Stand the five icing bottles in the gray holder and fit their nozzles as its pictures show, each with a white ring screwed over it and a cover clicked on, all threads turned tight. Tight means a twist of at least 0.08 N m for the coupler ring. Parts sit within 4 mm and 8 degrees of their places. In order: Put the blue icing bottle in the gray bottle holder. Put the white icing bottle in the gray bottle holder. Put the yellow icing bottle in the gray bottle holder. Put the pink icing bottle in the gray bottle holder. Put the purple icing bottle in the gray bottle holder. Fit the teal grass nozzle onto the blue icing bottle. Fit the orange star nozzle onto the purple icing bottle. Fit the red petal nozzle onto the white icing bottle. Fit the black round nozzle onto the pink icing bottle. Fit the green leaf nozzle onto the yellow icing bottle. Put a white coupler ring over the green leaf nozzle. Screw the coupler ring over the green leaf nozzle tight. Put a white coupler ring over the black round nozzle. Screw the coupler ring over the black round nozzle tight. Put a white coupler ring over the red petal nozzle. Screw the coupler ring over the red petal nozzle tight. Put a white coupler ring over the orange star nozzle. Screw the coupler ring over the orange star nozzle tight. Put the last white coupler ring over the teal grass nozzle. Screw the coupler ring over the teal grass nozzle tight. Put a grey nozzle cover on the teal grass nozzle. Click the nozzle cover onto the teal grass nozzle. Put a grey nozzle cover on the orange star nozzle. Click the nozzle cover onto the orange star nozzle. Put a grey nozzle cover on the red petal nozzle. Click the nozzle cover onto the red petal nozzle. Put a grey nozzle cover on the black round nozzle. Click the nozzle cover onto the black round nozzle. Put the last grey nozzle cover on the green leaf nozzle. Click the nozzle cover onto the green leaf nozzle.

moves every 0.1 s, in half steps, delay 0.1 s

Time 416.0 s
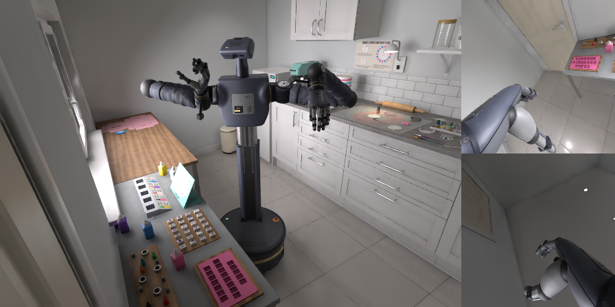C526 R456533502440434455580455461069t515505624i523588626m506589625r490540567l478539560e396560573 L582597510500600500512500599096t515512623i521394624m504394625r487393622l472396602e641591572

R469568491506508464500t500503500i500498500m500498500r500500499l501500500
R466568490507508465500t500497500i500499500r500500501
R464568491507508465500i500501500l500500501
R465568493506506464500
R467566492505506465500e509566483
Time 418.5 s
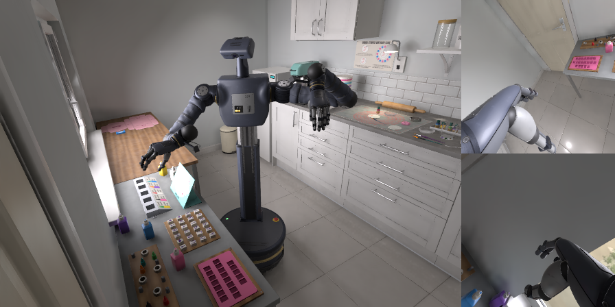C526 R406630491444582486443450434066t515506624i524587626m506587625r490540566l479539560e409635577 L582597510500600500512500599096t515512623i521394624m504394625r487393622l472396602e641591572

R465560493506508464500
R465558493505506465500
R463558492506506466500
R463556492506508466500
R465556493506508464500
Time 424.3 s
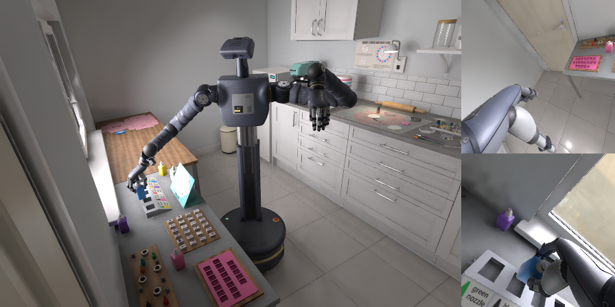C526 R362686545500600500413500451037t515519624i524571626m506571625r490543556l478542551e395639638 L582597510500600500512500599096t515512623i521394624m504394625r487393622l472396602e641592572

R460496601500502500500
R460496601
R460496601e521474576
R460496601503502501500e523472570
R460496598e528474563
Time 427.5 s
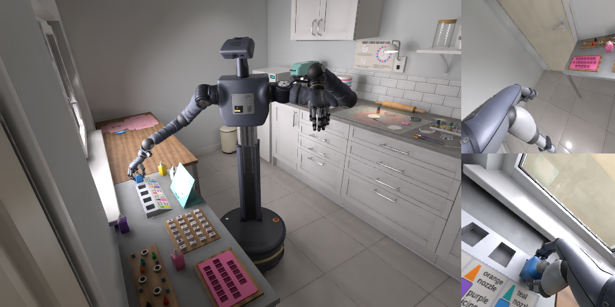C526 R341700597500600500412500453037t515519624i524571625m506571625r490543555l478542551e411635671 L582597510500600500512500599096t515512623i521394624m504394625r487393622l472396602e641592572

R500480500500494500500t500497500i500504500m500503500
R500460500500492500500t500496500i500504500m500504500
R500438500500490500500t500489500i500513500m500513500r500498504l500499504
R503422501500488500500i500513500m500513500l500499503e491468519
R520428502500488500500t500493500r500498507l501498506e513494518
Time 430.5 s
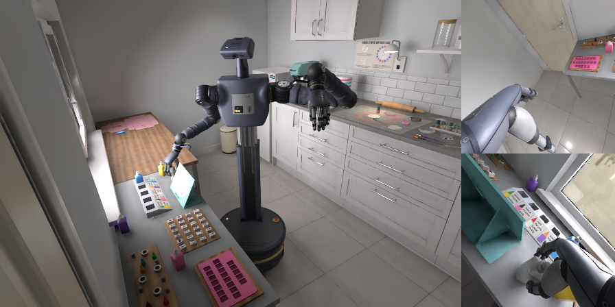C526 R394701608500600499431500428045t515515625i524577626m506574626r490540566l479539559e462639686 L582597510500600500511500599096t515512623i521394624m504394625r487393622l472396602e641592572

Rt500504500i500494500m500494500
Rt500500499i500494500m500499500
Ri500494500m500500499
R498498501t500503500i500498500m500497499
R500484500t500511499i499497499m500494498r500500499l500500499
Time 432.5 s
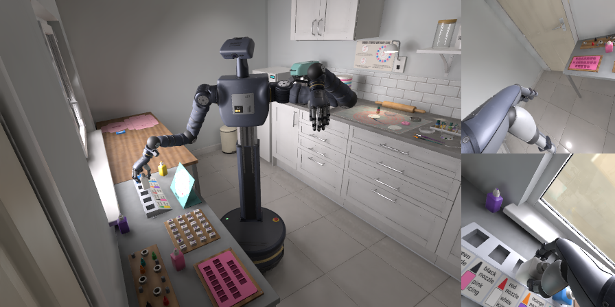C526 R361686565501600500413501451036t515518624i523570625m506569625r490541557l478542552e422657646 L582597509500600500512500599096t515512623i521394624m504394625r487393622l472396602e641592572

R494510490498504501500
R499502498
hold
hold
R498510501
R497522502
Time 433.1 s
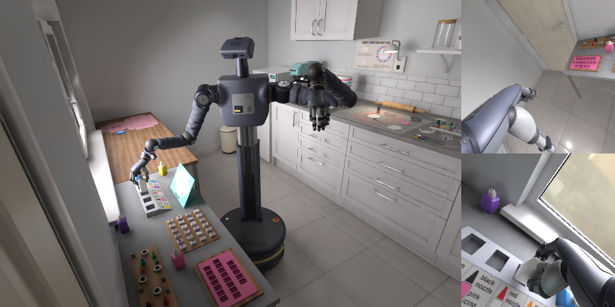C526 R359688563500600500412500453037t515518624i523569625m506569625r490543556l478542551e421658642 L582597510500600500512500599096t515512623i521394624m504394625r487393622l472396602e641592572

R497524502500498500500
R498520501
R500520500
R500524500
R500524500
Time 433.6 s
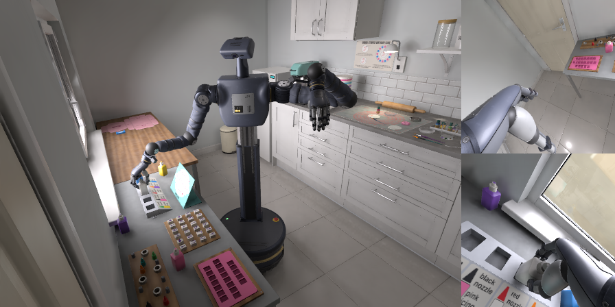C526 R359693563500600500412500452037t515518624i523569625m506569625r490543556l478542551e423658642 L582597510500600500512500599096t515512623i521394624m504394625r487393622l472396602e641592572

R500524500
R500522500
R500516500
R500508500
hold
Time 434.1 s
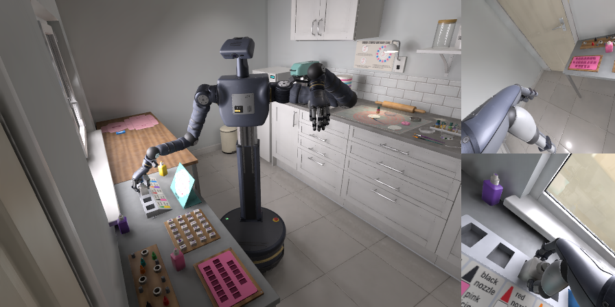C526 R359700562500600500412500452037t515517624i523569625m506569625r490543556l478542551e424659642 L582597510500600500512500599096t515512623i521394624m504394625r487393622l472396602e641592572

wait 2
R499504503t500508499i500497500m500496499
R499502503t500501500i500501500m500500501
R499500503t500499500i500502500m500502500
R499496503t500497500i500503500m500503500
R499482503500508500500t500497500i500504500m500504499
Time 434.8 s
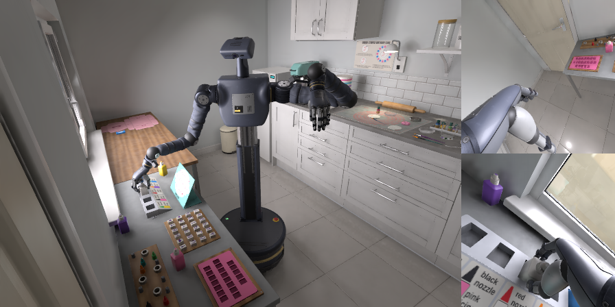C526 R359700563500600500412500452040t515515624i523571625m506570626r490543556l478542551e424659642 L582597510500600500511500599096t515512623i521394624m504394625r487393622l472396602e641592572

R500462500500516500500t500493500i500509500m500511500r500499502l500499502
R502438499500524500500t500490500i500514500m500515500r500497503l500498504
R501422502500530500500t500493500i500512500r500498506l500499503e490502471
R504430519502534499500t500497500m500507500r500499504l501498503
R507448540502534499500r500500503l501498503
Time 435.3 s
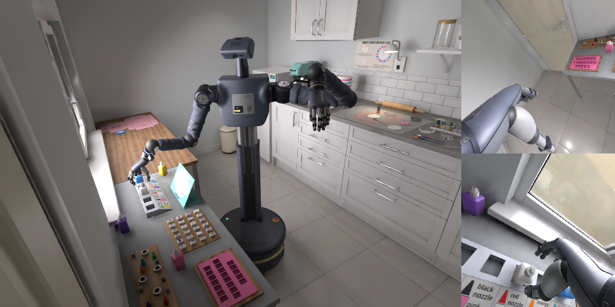C526 R359685563500600499404500471065t515506624i523585625m506586625r490540560l478540555e424660637 L582597510500600500512500599096t515512623i521394624m504394625r487393622l472396602e641592572

R513470569500532500500i500501500r500500502
R517486595500532500500r500500502l500500502
R519496607502534499500r500500502
R520502609502534499500r500500502l500500501e550502554
R522504608500532500500r500500502l500500501e551496558
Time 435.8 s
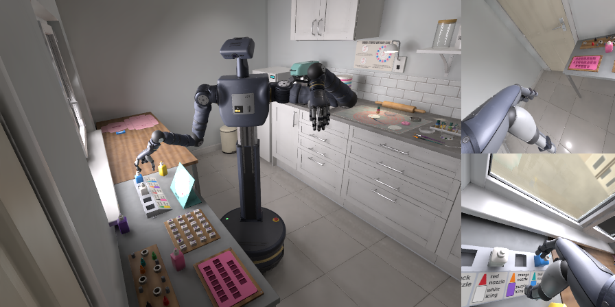C526 R363679586500600499400500504066t515506624i523587625m506587625r490540564l479539558e432662643 L582597510500600500512500599096t515512623i521394624m504394625r487393622l472396602e641592572

R520504609502532499500r500500502l500500501e536482576
R520502609502534499500e518462594
R519502607500534500500e513450601
R518506601500532500500e511444593
R517510588502532499500e511446577
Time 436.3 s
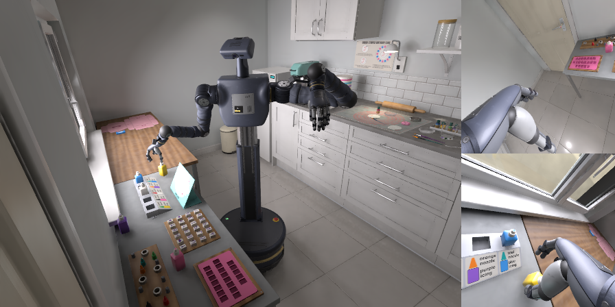C526 R369680616500600499406500535066t515506624i523587625m506587625r490540566l478538559e442655666 L582597510500600500512500599096t515512623i521394624m504394625r487393622l472396602e641592572

R512518560502526499500e514468543
R506522534500518500500e516494511
R502516515500510500500
hold
hold
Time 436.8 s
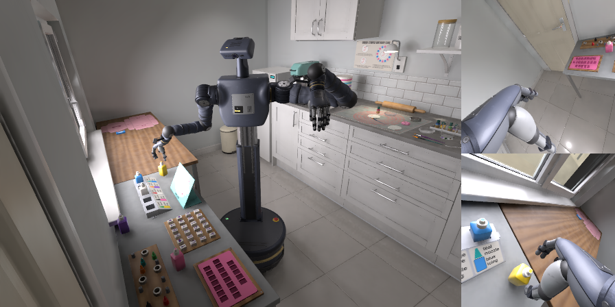C526 R371684628500600500414500551066t515506624i523587625m506587625r490540566l478538559e445648677 L582597510500600500511500599096t515512623i521394624m504394625r487393622l472396602e641592572

hold
R500522500502502499500t500506500i500495500m500495500
R500544500502504499500e498498501
R500552500500506500500i500495500m500495500e490488511
R500552500t500504500i500495500m500495500e485486514
R500546500500504500500t500504500i500495500m500495500e483488510
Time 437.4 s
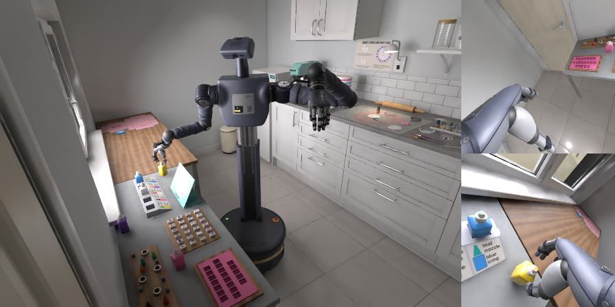C526 R371692628500600500416500554056t515511624i523582625m506583625r490540566l478538559e445647677 L582597510500600500512500599096t515512623i521394624m504394625r487393622l472396602e641592572

R501538502t500504500i500495500m500495500e490494503
R500526500t500504500i500495500m500495500
R500516500t500504500i500495500m500495500
R500508500t500504500i500495500m500495500
Rt500504500i500495500m500495500
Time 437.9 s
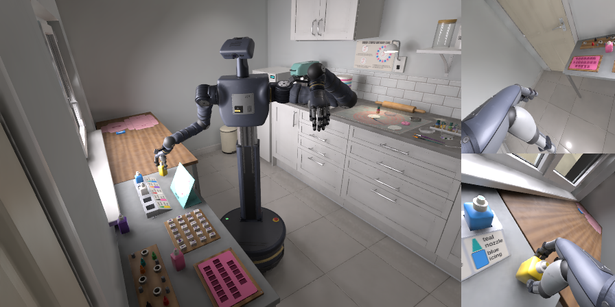C526 R371701629500600500417500555044t515516624i523575625m506576625r490540566l478538559e443646678 L582597510500600500512500599096t515512623i521394624m504394625r487393622l472396602e641592572

Rt500499500i500495500m500495500
Rt500503500i500499500m500498500
Rt500510498i500498499m500497498r500500498l501501499
R500496500t501517497i500496499m500496498r500500497l501501497
R500482500m500495498
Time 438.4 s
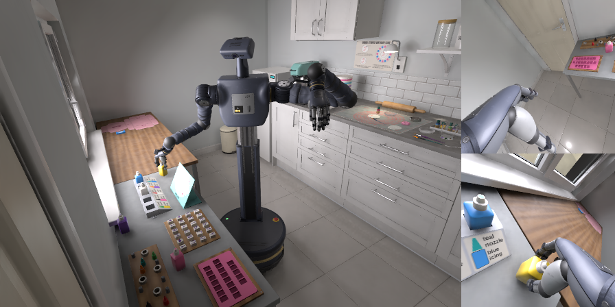C526 R371701629500600500417500555038t515518624i524572625m506572625r490540565l479539559e443646678 L582597510500600500512500599096t515512623i521394624m504394625r487393622l472396602e641592572

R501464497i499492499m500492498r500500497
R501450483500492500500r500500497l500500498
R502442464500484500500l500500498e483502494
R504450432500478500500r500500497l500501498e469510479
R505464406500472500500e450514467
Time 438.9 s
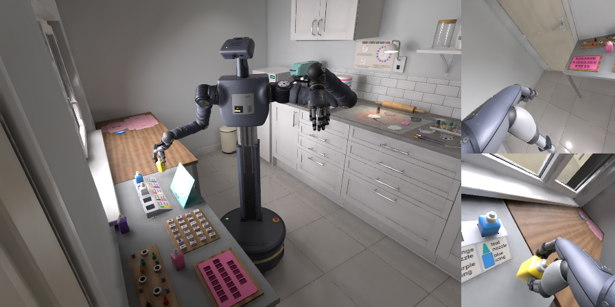C526 R372690623500600500412500548037t515520624i524571626m506572625r491540561l479540555e441646678 L582597510500600500512500599096t515512623i521394624m504394625r487393622l472396602e641592572

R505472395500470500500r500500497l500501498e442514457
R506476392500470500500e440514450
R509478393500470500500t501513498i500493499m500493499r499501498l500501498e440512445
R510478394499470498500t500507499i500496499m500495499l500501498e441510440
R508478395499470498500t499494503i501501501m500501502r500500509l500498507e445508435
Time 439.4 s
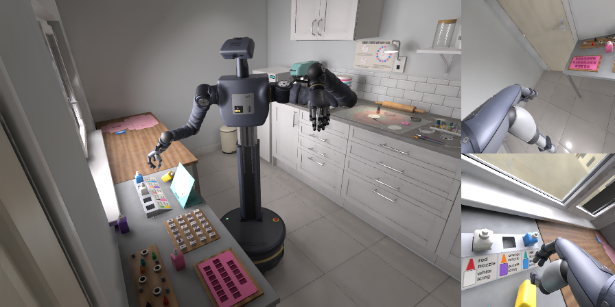C526 R373683596500600501403499524016t516533622i523564624m506564623r490540558l478541552e425649665 L582597510500600500512500599096t515512623i521394624m504394625r487393622l472396602e641592572

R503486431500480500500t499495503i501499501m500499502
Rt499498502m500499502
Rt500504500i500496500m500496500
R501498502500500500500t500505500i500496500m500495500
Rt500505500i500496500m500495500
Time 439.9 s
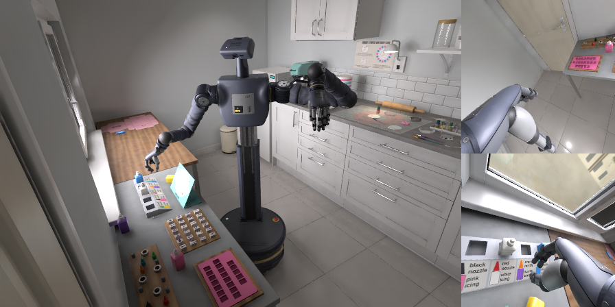C526 R374680582500600501400500510013t515533624i524561625m506561625r490540566l478539559e417650656 L582597510500600500512500599096t515512623i521394624m504394625r487393622l472396602e641592572

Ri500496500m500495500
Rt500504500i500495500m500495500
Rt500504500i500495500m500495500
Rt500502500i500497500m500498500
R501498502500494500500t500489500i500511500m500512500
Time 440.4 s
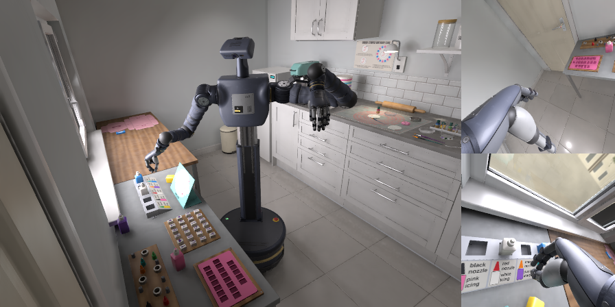C526 R374680581500600501400500510000t515539624i524554625m506553625r490540566l478539559e417650656 L582597510500600500512500599096t515512623i521394624m504394625r487393622l472396602e641592572

R501494502500486500500t500480500i500517500m500516499
R501490502500478500500t500474500i500527500m500527500
R503488505500470500500t500480500i500520500m500520500
R508490509500466500500m500514500
R511492514499464498500
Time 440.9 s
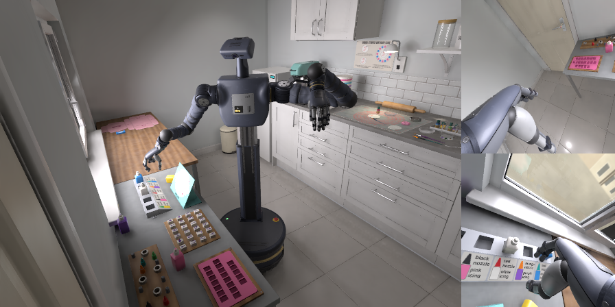C526 R375678582500600501401500490053t515513625i524581625m506580625r490540566l478539559e416647661 L582597510500600500512500599096t515512623i521394624m504394625r487393622l472396602e641592572

R514494520499464498500e509462558
R516498523500464500500e511458558
R519502524498464501500e517460557
R521506527497464499500
R522508529499464498500e529462553
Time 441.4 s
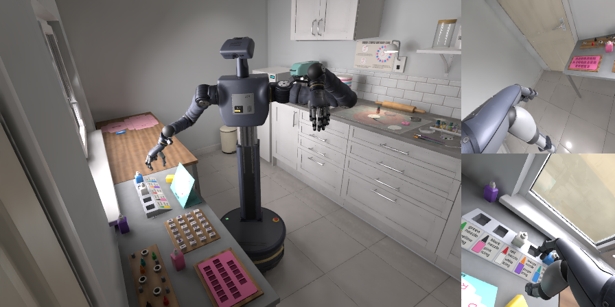C526 R379677588500600500410500456058t515510625i524583625m506583625r490540566l478539559e419637676 L582597510500600500512500599096t515512623i521394624m504394625r487393622l472396602e641592572

R523508531500466500500e539472547
R523510531500466500500e545476541
R523512531500464500500e543474537
R522512529500464500500e536472534
R522512529500464500500e527470530
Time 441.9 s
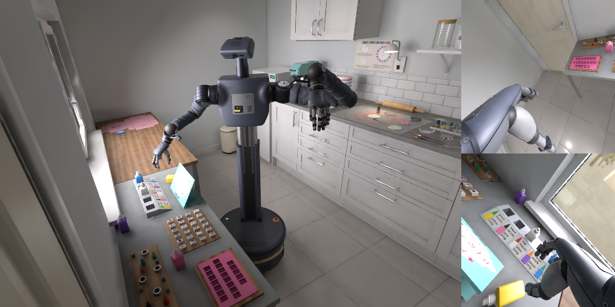C526 R386680596500600501430500428058t515510625i524583625m506583625r490540566l478539559e429628688 L582597510500600500512500599096t515512623i521394624m504394625r487393622l472396602e641591572

R520514526499464498500e518466527
R518514522499464498500e508466521
R514514520500464500500e502472515
R512514516500464500500e501482509
R507512512500464500500e499494503
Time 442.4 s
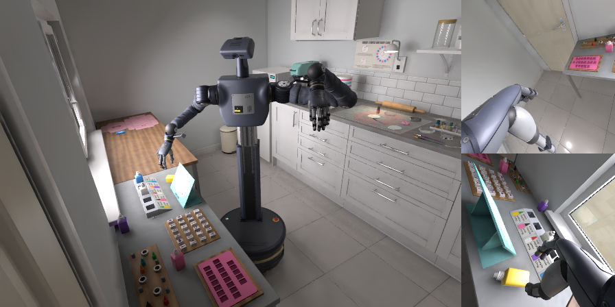C526 R391684603500600500459500409058t515510625i524583625m506583625r490540566l478539559e434620695 L582597510500600500512500599096t515512623i521394624m504394625r487393622l472396602e641592572

R505512509500464500500e495500499
R503512505500470500500e489498497
R502510503500476500500e487496498
R501506502500484500500e490498499
hold
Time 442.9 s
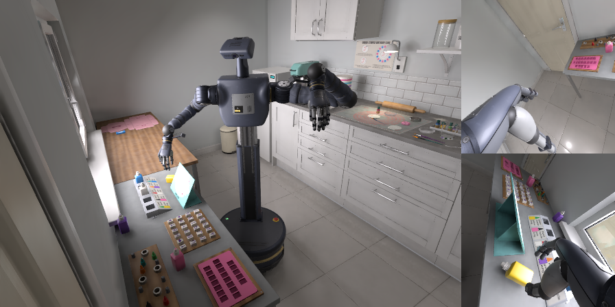C526 R392687605500600500486500401058t515510625i524583625m506583625r490540566l478539559e432619695 L582597510500600500511500599096t515512623i521394624m504394625r487393622l472396602e641592572

hold
R503502501501500502500
R504512500501500513500e531524498
R508524498503502524500e560550492
R510528497503502528500e567552488
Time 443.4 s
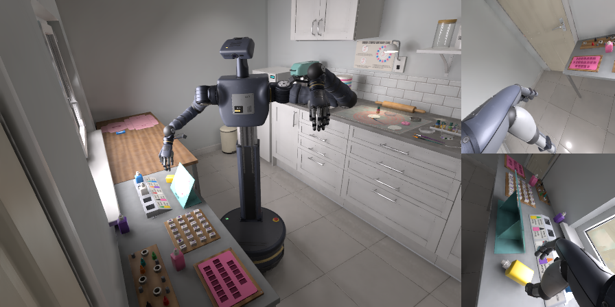C526 R392688605496600500487500401058t515510625i524583625m506583625r490540566l478539559e434621695 L582597510500600500512500599096t515512623i521394624m504394625r487393622l472396602e641592572

R510528497504500530500
R510528497504500530500e555530491
R508528498505500527500e551528488
R504526500503500517500
R500524500
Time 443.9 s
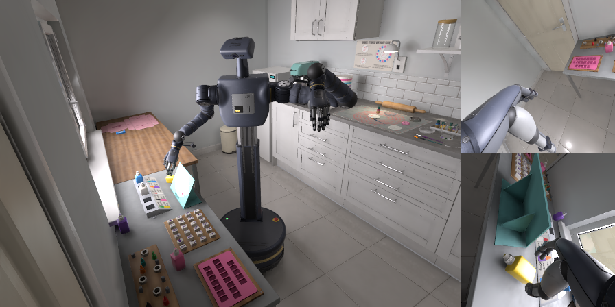C526 R393696604467594504486500401058t515510625i524583625m506583625r490540566l478539559e450632692 L582597510500600500512500599096t515512623i521394624m504394625r487393622l472396602e641592572

R498524501
R497524499
R497522499
R498522501
R498522501
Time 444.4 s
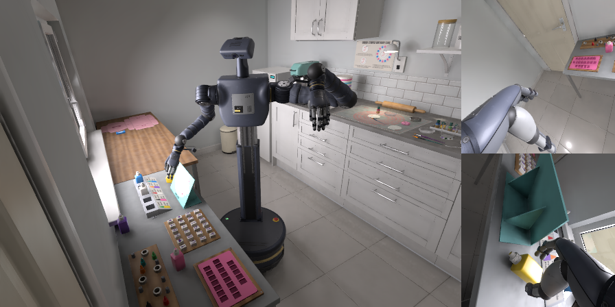C526 R393703604466594505486500401058t515510625i524583625m506583625r490540566l478539559e452635690 L582597510500600500512500599096t515512623i521394624m504394625r487393622l472396602e641592572

R498522501
R498522501
R497522499
hold
R500504500
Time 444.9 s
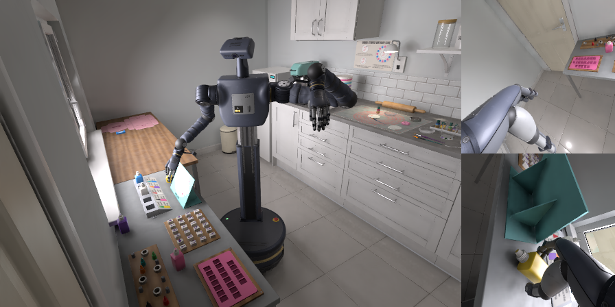C526 R392709604466594505486500401058t515510625i524583625m506583625r490540566l478539559e451637688 L582597510500600500512500599096t515512623i521394624m504394625r487393622l472396602e641592572

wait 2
Rt500505500i500496500m500496500
Rt500506500i500495500m500495500
Rt500506500i500495500
Rt500505500i500495500m500495500
Rt500504500i500495500m500495500
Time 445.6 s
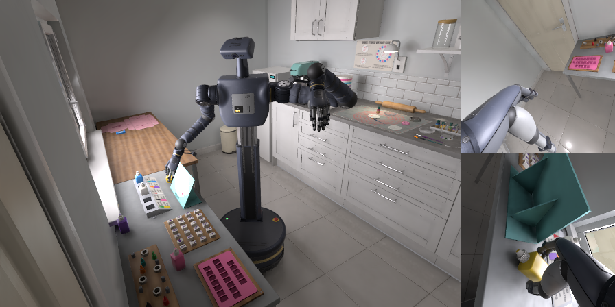C526 R392709604466594505486500401050t515514625i524579625m506579625r490540566l478539559e451637688 L582597510500600500512500599096t515512623i521394624m504394625r487393622l472396602e641592572

Rt500504500i500495500m500495500
Rt499504500i500495500m500495500
Rt499504500i500495500m500495500
Ri499498500m500499500
Rt501512498i499496499m500496499r500500498l501501499
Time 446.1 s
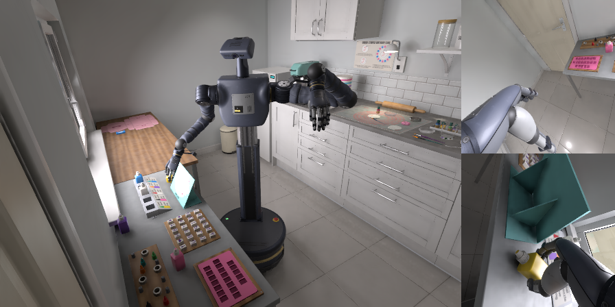C526 R392709604466594505486500401039t515518625i524572626m506573625r490540566l478539559e451637688 L582597510500600500512500599096t515512623i521394624m504394625r487393622l472396602e641592572

Rt502520495i499493498m500493497r500500497l501501497
Rt502521495i499491498m500492497
Rt502521495i499488498m499489497r500500497
Rr500500497l500500498
Rl500500498
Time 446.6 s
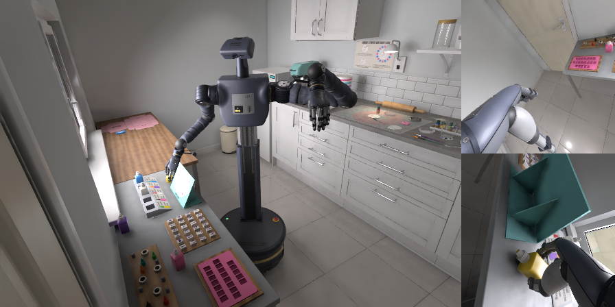C526 R392709604466594505486500401036t515521624i524572626m506572625r491540563l479540556e451637688 L582597510500600500512500599096t515512623i521394624m504394625r487393622l472396602e641592572

Rm500490497r500500497l500500498
Rr499500497l500501498
R500496500
R500492500r500501497l500501498
R500484500
R500478500
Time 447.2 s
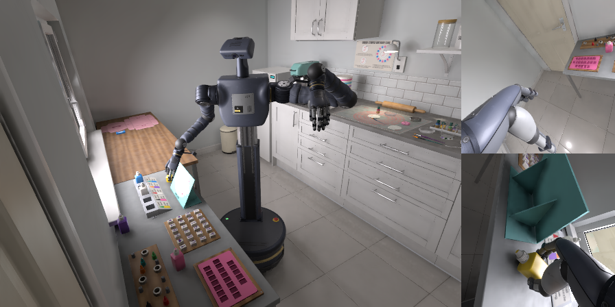C526 R392708604467594505486500401036t515521624i524572626m506572625r490540558l478541553e451636688 L582597510500600500512500599096t515512623i521394624m504394625r487393622l472396602e641592572

R502472499r500501499l500501499
R502468499
R503468501
R503468501r499501499
R502468499
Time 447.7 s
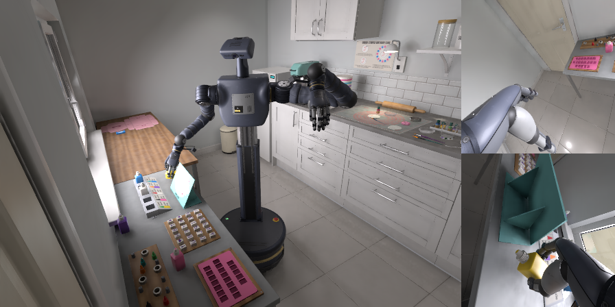C526 R393702604466594505486500401036t515521624i524572626m506572625r490542557l478542551e451634690 L582597510500600500512500599096t515512623i521394624m504394625r487393622l472396602e641592572

R500472500499500498500
R494482506495504487500
R488492512488508477500e465470516
R487498513485510471500e460466514
R485498514484510470500e468474509
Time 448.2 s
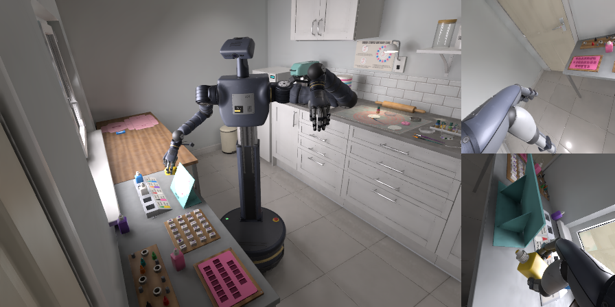C526 R392695605476597501483497401036t515521624i524572626m506572625r490542556l478542551e447629693 L582597510500600500512500599096t515512623i521394624m504394625r487393622l472396602e641592572

R486498515486510469500e481488504
R488498514486512469500e494502497
R488498514486512469500e502514492
R487498513485510471500e508526486
R487500513485510471500e510532482
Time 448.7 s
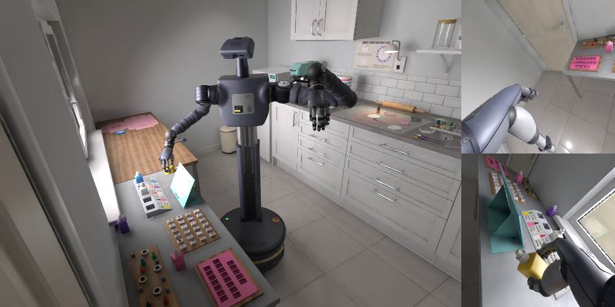C526 R390695609504599489471490405036t515521624i524572626m506572625r490542556l478542551e443626694 L582597510500600500512500599096t515512623i521394624m504394625r487393622l472396602e641592572

R488500514486510469500e503524485
R488500514486510469500e491514489
R487500513486510469500
R487500513485512471500
R488500514485512471500e496524481
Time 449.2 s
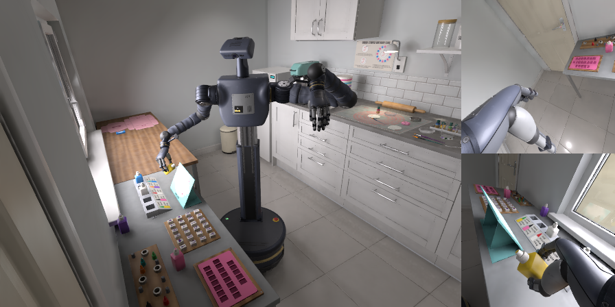C526 R387695612531591473459488410036t515521624i524572626m506572625r490542556l478542551e442632690 L582597510500600500512500599096t515512623i521394624m504394625r487393622l472396602e641592572

R488502514486510469500e499532475
R489502513486510469500
R489502513487510470500
R488502514487510470500
R488502514485510471500
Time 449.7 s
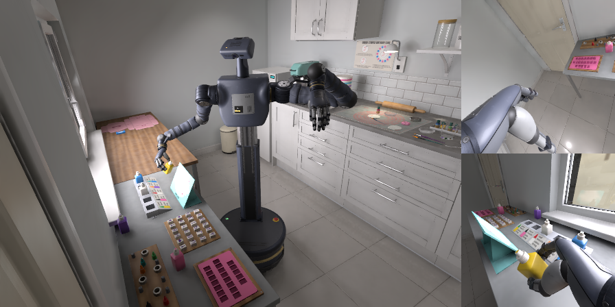C526 R384695615551574457446489417036t515521624i524572626m506572625r490542556l478542551e440639685 L582597510500600500512500599096t515512623i521394624m504394625r487393622l472396602e641592572

R489502513484510470500
R489502513486510469500
R489502513487510470500
R492504514487510470500
R491506512488510472500
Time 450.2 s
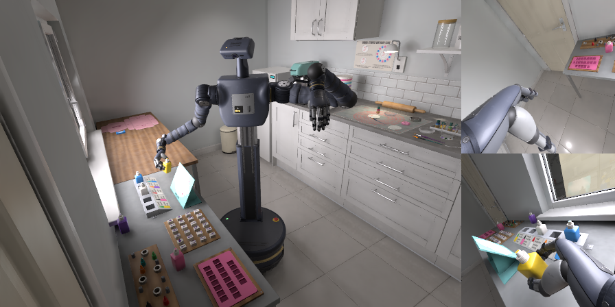C526 R382694618564553444437495423036t515521624i524572626m506572625r490542556l478542551e435642680 L582597510500600500512500599096t515512623i521394624m504394625r487393622l472396602e641592572

R495520508493506483500
R499534503
R500542500
R500540500
R500530500
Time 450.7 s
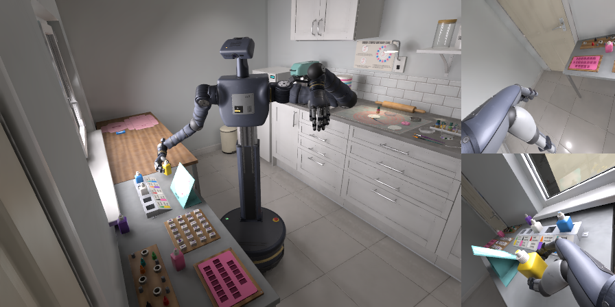C526 R381699620568537437432500427036t515521624i524572626m506572625r490542556l478542551e431646674 L582597510500600500512500599096t515512623i521394624m504394625r487393622l472396602e641592572

R500520500
R502512499
R500508500
R500504500
hold
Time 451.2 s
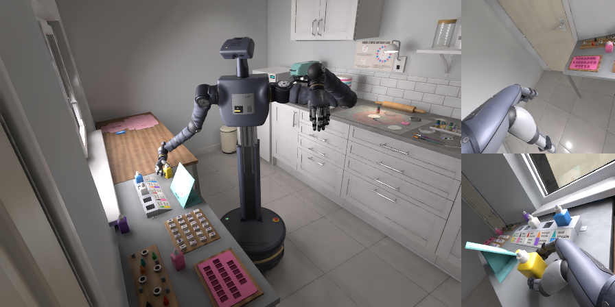C526 R381706619568538437432500427036t515521624i524572626m506572625r490542556l478542551e429648670 L582597510500600500512500599096t515512623i521394624m504394625r487393622l472396602e641592572

hold
hold
R500500500499500498500t501510499i499494499m500495499
R500500500501500497500t499500500i500499500m500499500
R500500500500500500500t500499500i500502500m500501500
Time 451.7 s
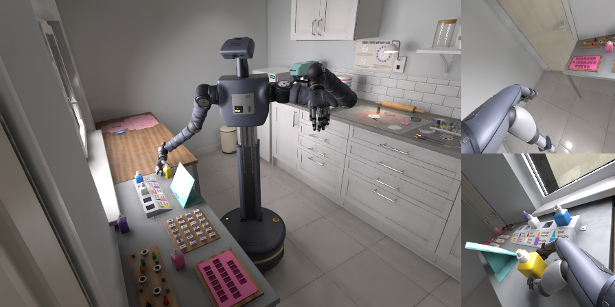C526 R381706620568537437432500427036t516521624i524572626m506572625r490542556l478542551e429648670 L582597510500600500512500599096t515512623i521394624m504394625r487393622l472396602e641592572

Rt500498500i500503500m500503500
R498496504t500497500i500504500m500504500
R494492506t500493500i500508500m500508500r500499502l500499501
R492478507t500492500i500509500m500509500r501497503l501497503
R492466507r500498506l500499503
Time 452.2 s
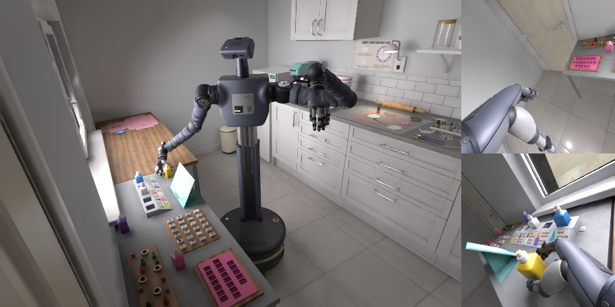C526 R380706620568537437432500427044t516517625i524575626m507576626r490542556l478542551e428647670 L582597510500600500512500599096t515512623i521394624m504394625r487393622l472396602e641592572

R494462506t500497500m500503500r500499504l501499505
R494460506r500500503l500499504
R494460506r500500502l501499504e504480523
R494462506r500500502
R492462507t500501500r500500502
